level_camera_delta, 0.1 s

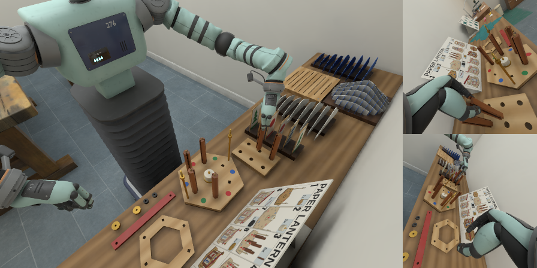R -289 398 172, 0 100 0, 100 0 8, 16, tips 13 20 104, 13 60 105, 5 36 62. L 180 500 486, 1 100 0, 21 0 98, 6, tips 13 -26 105, 13 -53 106, 6 -38 53. Base. Camera 689, -5 74 67, 100 7 0

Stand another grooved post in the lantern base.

R500500500500500500500t500499500i500500500m500500500 L466498467499486500494t501491498i501509497m500500500
